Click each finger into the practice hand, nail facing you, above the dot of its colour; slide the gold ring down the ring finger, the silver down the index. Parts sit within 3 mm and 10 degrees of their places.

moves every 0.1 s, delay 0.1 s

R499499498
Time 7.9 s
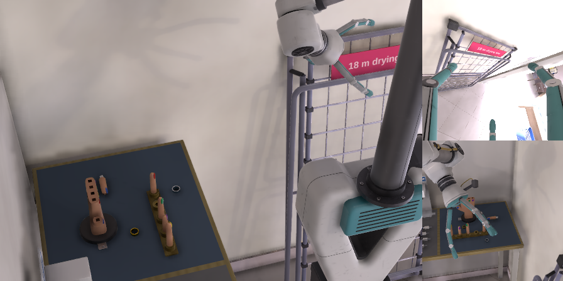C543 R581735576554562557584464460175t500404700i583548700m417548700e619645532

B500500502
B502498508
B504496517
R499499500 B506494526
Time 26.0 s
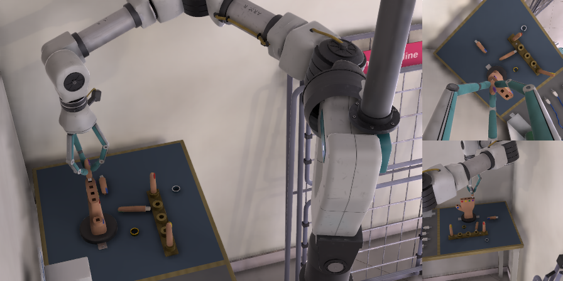C543 R422790539502600501556500417009t500489699i510505700m491505699e491695588

R501508499
hold
R501503499
hold
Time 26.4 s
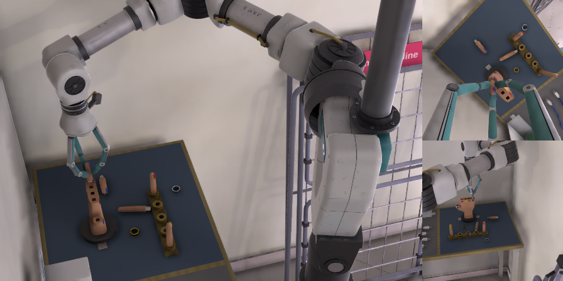C543 R422793539502600501556500417009t500489699i510505700m491505699e491696588

hold
hold
R501503499
R501508499
R501513499
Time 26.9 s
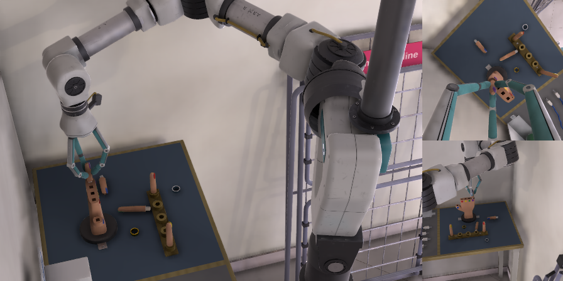C543 R422793539502600501556500417009t500489699i510505700m491505699e491697587

R501515499
R502516499
hold
R501509500500500499500
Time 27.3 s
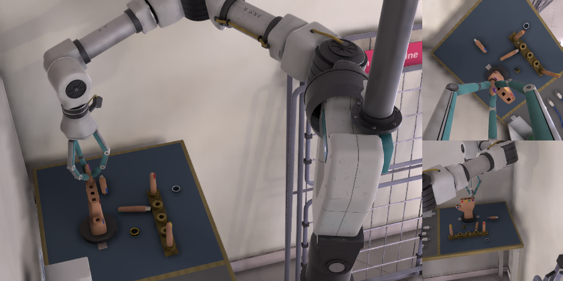C543 R422795538501600501556500417008t500489699i510505699m492505698e491698587

R501501500
R501496500
R502494500
R502494500
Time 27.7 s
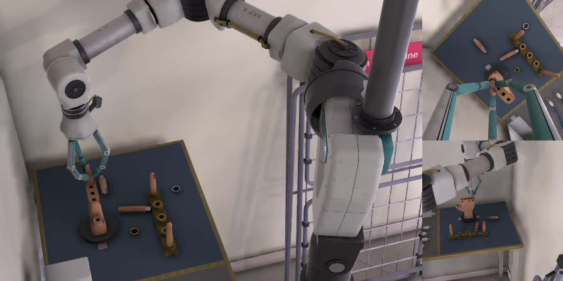C543 R422795538502600501556500417009t500489699i510505699m491505699e491698587

hold
hold
hold
Rt500505498i493495497m507496497
